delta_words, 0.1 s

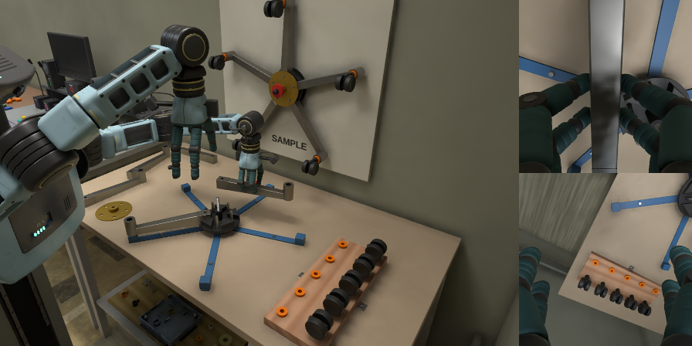R -134 317 675, 0 100 0, 15 0 99, 112, tips 19 -66 131, 19 66 131, -19 66 131, -19 -66 131. L -35 597 1040, -1 100 0, -32 0 -95, 18, tips 19 17 130, 19 -17 131, -19 -18 131, -19 18 131. Base. Camera 715, -1 46 89, 100 1 0

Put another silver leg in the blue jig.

R left 1 tipaway 0 L right 31 up 1 near 59 cw 1 tipright 1 close 15t500470484i500544468m500542471r500457470 B500500500
